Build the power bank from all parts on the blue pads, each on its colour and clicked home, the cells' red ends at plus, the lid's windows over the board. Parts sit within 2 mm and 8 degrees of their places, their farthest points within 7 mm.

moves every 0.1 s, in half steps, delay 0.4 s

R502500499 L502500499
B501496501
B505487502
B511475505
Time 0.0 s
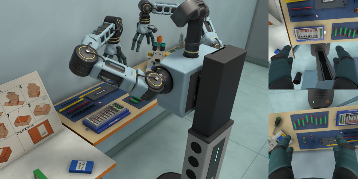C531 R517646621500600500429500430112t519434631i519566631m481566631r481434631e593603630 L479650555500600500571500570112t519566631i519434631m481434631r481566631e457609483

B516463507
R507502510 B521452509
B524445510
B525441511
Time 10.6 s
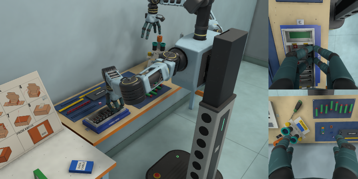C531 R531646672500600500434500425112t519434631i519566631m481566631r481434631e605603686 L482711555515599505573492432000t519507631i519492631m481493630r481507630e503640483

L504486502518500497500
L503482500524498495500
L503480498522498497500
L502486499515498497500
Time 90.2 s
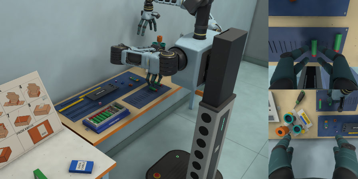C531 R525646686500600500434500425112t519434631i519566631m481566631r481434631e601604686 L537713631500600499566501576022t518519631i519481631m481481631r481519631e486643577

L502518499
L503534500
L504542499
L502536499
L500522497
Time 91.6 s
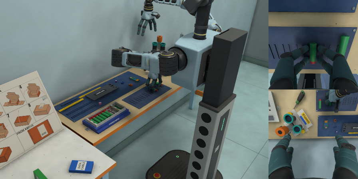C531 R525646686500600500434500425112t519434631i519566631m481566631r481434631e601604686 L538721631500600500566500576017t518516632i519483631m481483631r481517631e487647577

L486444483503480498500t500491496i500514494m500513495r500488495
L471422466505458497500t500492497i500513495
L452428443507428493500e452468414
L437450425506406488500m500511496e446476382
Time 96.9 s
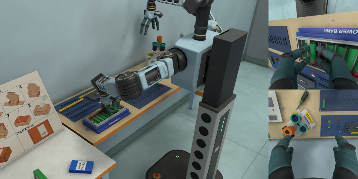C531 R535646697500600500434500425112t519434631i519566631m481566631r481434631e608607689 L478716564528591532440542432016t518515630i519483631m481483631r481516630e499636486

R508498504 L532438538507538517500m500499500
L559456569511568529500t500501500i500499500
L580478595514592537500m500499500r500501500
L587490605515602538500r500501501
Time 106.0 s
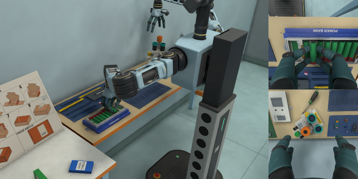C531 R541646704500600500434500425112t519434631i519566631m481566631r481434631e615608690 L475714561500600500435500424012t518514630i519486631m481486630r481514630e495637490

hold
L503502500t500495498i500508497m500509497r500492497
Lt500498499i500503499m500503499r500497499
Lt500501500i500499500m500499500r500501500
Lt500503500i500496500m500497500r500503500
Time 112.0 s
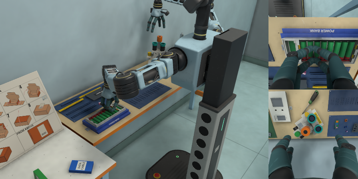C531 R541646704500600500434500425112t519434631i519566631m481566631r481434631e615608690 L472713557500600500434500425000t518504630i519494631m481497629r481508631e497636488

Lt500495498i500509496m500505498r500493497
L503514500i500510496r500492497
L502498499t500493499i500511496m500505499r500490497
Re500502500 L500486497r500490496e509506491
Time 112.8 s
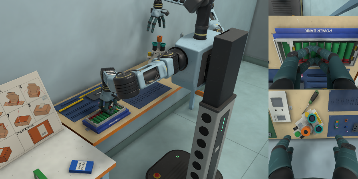C531 R541646704500600500434500425112t519434631i519566631m481566631r481434631e615608690 L471715556500600500434500425000t518504631i519493632m481497630r481508631e497637488

L486516483t500491496i500516492m500511495r500487494
L494526492i500517491m500512494r500485493
L500532497t500491495
L502528499t500493497i500513494m500508496r500488495
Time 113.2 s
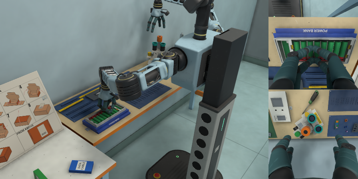C531 R541646704500600500434500425112t519434631i519566631m481566631r481434631e615608690 L469712554500600500434500425000t518504631i519493632m481497630r481508631e499637486

L503524500t500494498i500511495m500506497r500490496
L502516499t500489495i500518490m500513493r500483491
L502498499t500487494i500522488m500517491r500480489
L502490499
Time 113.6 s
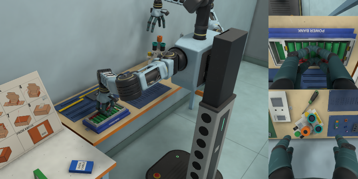C531 R542646704500600500434500425112t519434631i519566631m481566631r481434631e615608691 L468715553499600500434500425000t518504630i519494632m481497630r481509631e499637486

hold
hold
L504494499m500516491
hold
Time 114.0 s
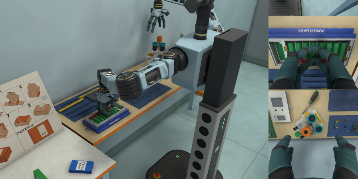C531 R541646704500600500434500425112t519434631i519566631m481566631r481434631e614608690 L468715553500600500434500425000t518504631i519494632m481498630r481508631e499637486

hold
L498492497
L494486492
L486486480t500490495i500517491m500512493r500484492
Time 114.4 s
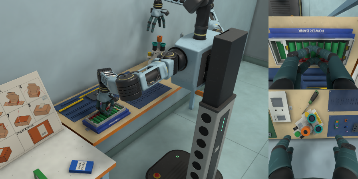C531 R541646704500600500434500425112t519434631i519566631m481566631r481434631e615608690 L468714553500600500434500425000t518504631i519494632m481498630r481508631e499637486

L481496474t500497499i500507497m500502499r500495498
L484510477t500498499i500506497m500501499r500496498
L491520487t500498499i500506497m500501499
L499530496i500506497r500496498
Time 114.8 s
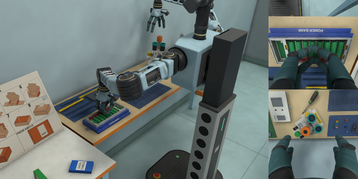C531 R541646704500600500434500425112t519434631i519566631m481566631r481434631e615608691 L467712551500600500434500425000t518504631i519494632m481497630r481508631e500637485

L502532499i500505497
L503524500
L503518500t500494497i500509495m500507497r500493496
L502504499i500509496
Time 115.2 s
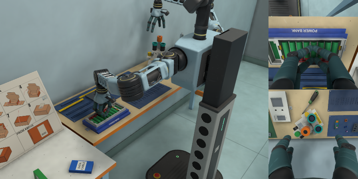C531 R541646704500600500434500425112t519434631i519566631m481566631r481434631e615608691 L465715549500600500434500425000t518506631i519493632m481495630r481508631e501637485

L502488499t500493498r500492497
L499478496i500509496
L496474491t500493498i500510496
L489480481i500511495m500509497r500491496
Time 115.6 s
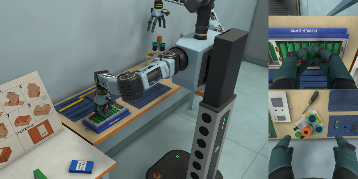C531 R542646704500600500434500425112t519434631i519566631m481566631r481434631e615608691 L465716549500600499434499425000t518507630i519494631m481495630r481508630e500637485

L481492474t500492497i500513495m500510496r500490496
L482508478t500491496i500515493m500512495r500488494
L491522487i500516493m500512494r500487494
L498530497t500490495i500517491m500513493r500485493
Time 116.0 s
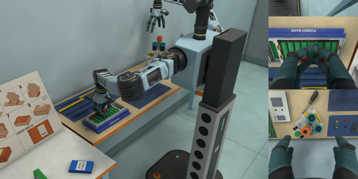C531 R541646704500600500434500425112t519434631i519566631m481566631r481434631e615608690 L463712547500600500434500425000t518505631i519493631m481496630r481507631e502636484

L502532499t500489495i500519491m500514493r500484492
L503524500t500495498i500509496m500506498r500493497
L502522499t500494498i500510496m500506497
L502508499i500511495m500507497r500492496
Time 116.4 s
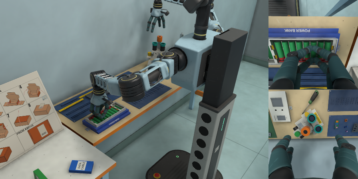C531 R541646704500600500434500425112t519434631i519566631m481566631r481434631e615608690 L461715545500600500434500425000t519504630i519494631m481496630r481507631e502636484

L502492499
L499482496e511504495
L496476491m500508497e513502494
L489480481t500493497i500513494m500509496r500490496e514504492
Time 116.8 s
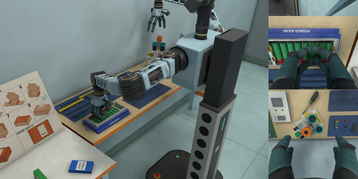C531 R542646704500600500434500425112t519434631i519566631m481566631r481434631e614608691 L462715545500600499434499425000t518504630i519493632m481496630r481508631e501636484

L483492476t500492496i500514493m500511495r500489495
L482508478t500491496i500515493m500512495r500487495
L489520488t500490496i500517492m500513494r500486494
L497530495t500489495i500518491m500514493r500485493
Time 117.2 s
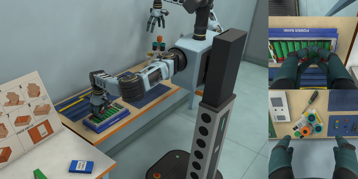C531 R541646704500600500434500425112t519434631i519566631m481566631r481434631e615608690 L461713544500600500434500425000t518505631i519493632m481496630r481508631e503637483

L502532499t500489494i500519490m500515491r500484491
L504526499t500494498i500510496m500506497r500493497
L504522499m500507497r500492497
L503506498t500493498i500511495
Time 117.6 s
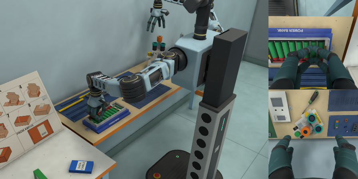C531 R541646704500600500434500425112t519434631i519566631m481566631r481434631e615608691 L458715541500600500434500425000t518504631i519494632m481496631r481507631e503637483

L502492499
L500482497
L498476494r500492496
L494480487t500494497
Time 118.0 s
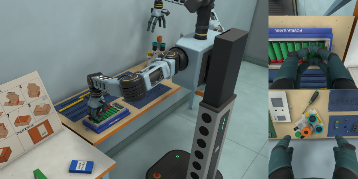C531 R542646704500600500434500425112t519434631i519566631m481566631r481434631e615608691 L458715541500600499434499425000t518505631i519494632m481496630r481508631e502637483

L490492483t500493497i500512495m500509496r500491496
L490508485t500492496i500514494m500510495r500489495
L494520492t500491496i500515493m500512494r500487494
L498532497t500490496i500516492m500513494
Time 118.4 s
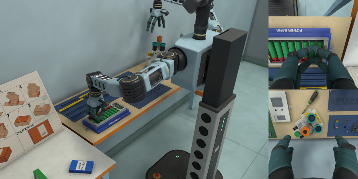C531 R541646704500600500434500425112t519434631i519566631m481566631r481434631e615608690 L457713540500600500434500425000t518505631i519493632m481496631r481508631e504637482

L502536499t500490495i500517491m500514493r500485493
L504532499t500492496i500516492m500512494r500488494
L502526499t500489494i500521488m500518490r500484491
L499494496t500488494i500521489r500483491
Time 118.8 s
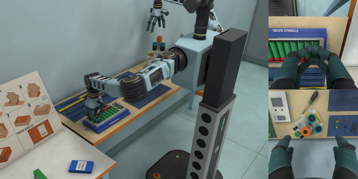C531 R541646704500600500434500425112t519434631i519566631m481566631r481434631e615608691 L456715538500600500434500425000t518504631i519493632m481496631r481506630e503637483

L499462496m500519489
L499456496
Lt500487494i500521488
L507484500
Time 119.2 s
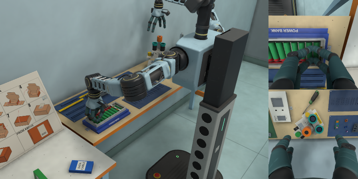C531 R542646705500600500434500425112t519434631i519566631m481566631r481434631e615608691 L456715539500600499434500425000t518504630i519494631m481495631r481506630e503636483

hold
hold
hold
hold
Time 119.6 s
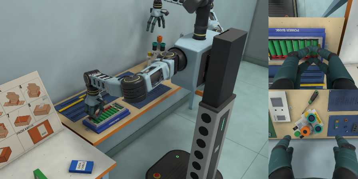C531 R541646704500600500434500425112t519434631i519566631m481566631r481434631e615608690 L456710538500600500434500425000t518504631i519494632m481496631r481506630e505636482

Lt500491495i500517491m500514492r500487493
Lt500501500i500506497m500504498r500497499
L502498499t500521506i500481505m500479506r500521506
Lt500544505i500458505m500460506r500538506
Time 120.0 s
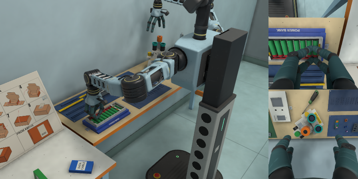C531 R541646704500600500434500425112t519434631i519566631m481566631r481434631e615608691 L456710538500600500434500425000t518504631i519494632m481496631r481506630e505636482

Lt500550501i500449502m500441500r500549502
Li500461498
Lt500523494i500472493r500529494
Lm500488496
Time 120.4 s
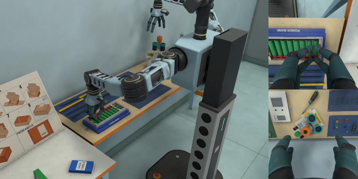C531 R541646704500600500434500425112t519434631i519566631m481566631r481434631e615608691 L456710538500600500434500425049t518535637i519470637m481471637r481530637e505636482

Lm500496498
L501498502t500496500i500502499m500504499r500498499
L498490504500504500500t500488500i500511500m500512500r500489500
L491484511500512500500i500512500r500489500
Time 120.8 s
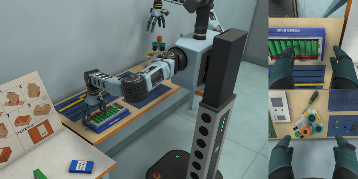C531 R541646704500600500434500425112t519434631i519566631m481566631r481434631e615608691 L456710538500600500434500425112t518565631i519435632m481434632r481564632e505636482

L470480534500536500500t500490499i500510499m500510499r500490499
L447482560500562500500t500489499i500510499m500509499r500490499
L426488582500586500500t500489496i500511498m500510499r500489499
L415494592500598500500t500487488i500512491m500511493r500488492
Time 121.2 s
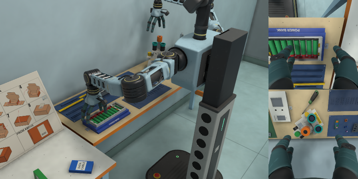C531 R541646704500600500434500425112t519434631i519566631m481566631r481434631e615608691 L455709539500600500433500426096t518556632i519443632m481443632r481557632e504636482

L412498597501604502500t500483483i500515486m500512488r500487487
L412498597500606503500t500486485i500516484m500517483r500484483e420502608
L412500597500606503500t500490490i500513487m500514486r500487486e428498617
L412502597500604503500t500492494i500509490m500510489r500490490
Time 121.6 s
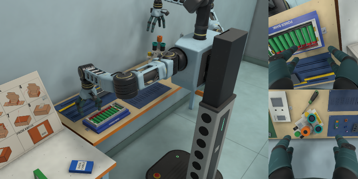C531 R541646704500600500434500425112t519434631i519566631m481566631r481434631e615608690 L444707550501600500408501461069t518541627i519456629m481455630r481544630e492637492

L414518593502600503500t500491497i500508494m500508493r500492494
L421538585502592503500t500490499i500508497m500507496r500492497
L444558562501568504500t500494500i500509499m500509498r500491498
L466566539501542504500t500495500i500506499m500506499r500494499
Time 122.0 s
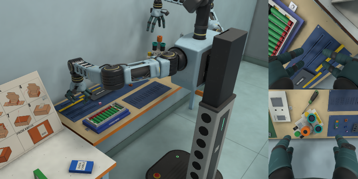C531 R541646704500600500434500425112t519434631i519566631m481566631r481434631e615608691 L427707569502600499404502528034t519524610i519474611m481473612r481526612e480637511

L484556516501520504500t500496499i500506499m500506499r500494499
L495538503t500497500i500505500m500505500r500495500
L499522498t500499499i500502499m500502499r500498499
L502512499t500497498i500504497m500505497r500496497
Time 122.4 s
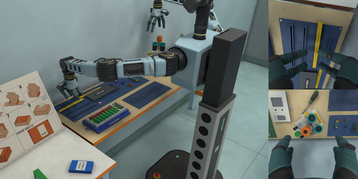C531 R541646704500600500434500425112t519434631i519566631m481566631r481434631e615608691 L418716579501600500421501562016t519515609i519483609m481481609r481518609e475641530

Lt499500500i500501500m500502500r500498500
Lt500500501
L502500499500500500500t500501501
hold
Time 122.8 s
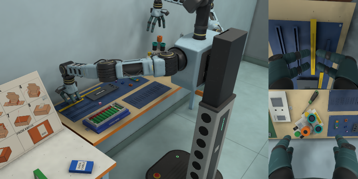C531 R541646704500600500434500425112t519434631i519566631m481566631r481434631e615608691 L417721579500600500422500563009t519512608i519487608m481486608r481514608e475644533

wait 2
L504508499
L506520501
L506524501
L503520500
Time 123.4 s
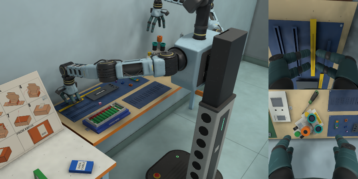C531 R541646704500600500434500425112t519434631i519566631m481566631r481434631e615608691 L417721579500600500422500563010t518513609i519487609m481486609r481513609e475644533

hold
hold
hold
hold
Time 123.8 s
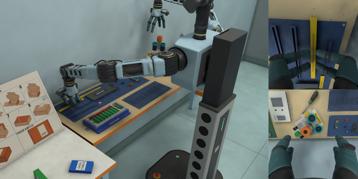C531 R541646704500600500434500425112t519434631i519566631m481566631r481434631e615608691 L417724580500600500422500563010t518513609i519487609m481486609r481513609e475646534

Lt500495500i500505500m500505500r500495500
L503500500
Lt500495500i500505500m500505500r500495500
Lt500501500m500499500r500501500
Lt500498498i500503498m500503498r500497498
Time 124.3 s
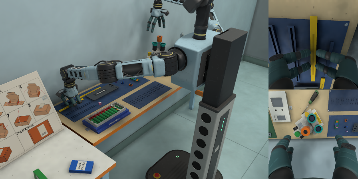C531 R541646704500600500434500425112t519434631i519566631m481566631r481434631e615608691 L417725580500600500422500563006t518510609i519489609m481489609r481511609e475646534

Lt500496496i500506495m500506495r500494495
Lt500494496i500508494m500508495r500492494
hold
L502500499
L502496499
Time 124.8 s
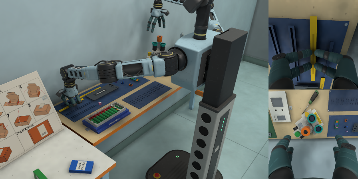C531 R541646704500600500434500425112t519434631i519566631m481566631r481434631e615608691 L417725580500600500422500563003t518510609i519490609m481490609r481510609e475646534

L503490498
L504478499
L517462490
L541442476
L570442457500502500500
L597458443
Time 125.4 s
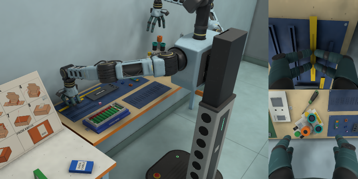C531 R541646704500600500434500425112t519434631i519566631m481566631r481434631e615608691 L417723580500600500422500563003t518509609i519490609m481490609r481510609e475645533

L615478433
L621492429
L623498428500502497500
L623500428
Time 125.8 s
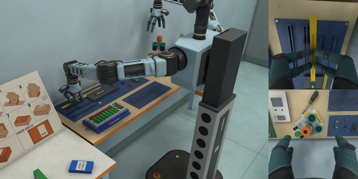C531 R541646704500600500434500425112t519434631i519566631m481566631r481434631e615608691 L429715573499600500423499564003t518509609i519490609m481490609r481510609e477640519

L623498428
L624500429499502498500
L615502433
L596506445499502498500
